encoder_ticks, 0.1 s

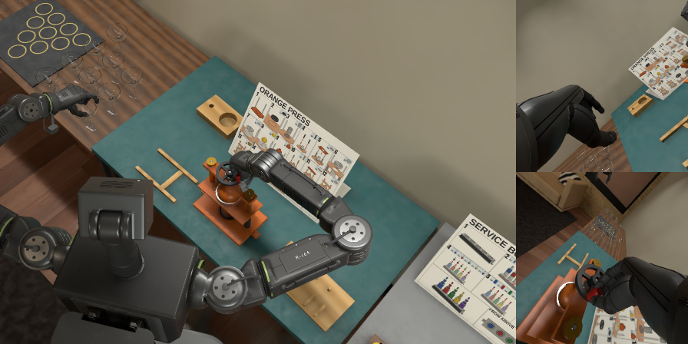R joints 102 60 -107 119 86 -43 9, 490 -155 293, 2 4 -100, 62 79 4, 9, tips 13 27 104, 18 50 106, 5 47 105, -8 36 47, -18 35 43. L joints 115 82 -115 105 117 -29 -27, 559 309 377, 34 -25 -91, -74 52 -42, 23, tips 13 -15 104, 12 -64 105, 6 -36 62, -8 -34 55, -18 -33 50. Torso joints 802. Base. Camera -289 -322 1622, 52 7 -85, 22 -98 5
3210,2734,836,3404,3029,1560,2147,9,13,27,104,18,50,106,5,47,105,-8,36,47,-18,35,43,3358,2977,737,3244,3382,1723,1742,23,13,-15,104,12,-64,105,6,-36,62,-8,-34,55,-18,-33,50,802,0,0,2048

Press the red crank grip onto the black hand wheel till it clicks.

3209,2733,836,3404,3027,1561,2149,0,17,53,93,16,31,97,4,40,101,-9,35,47,-18,35,43,3357,2977,737,3243,3384,1723,1741,23,13,-14,104,12,-64,105,6,-36,62,-8,-34,54,-17,-33,49,802,0,0,2048
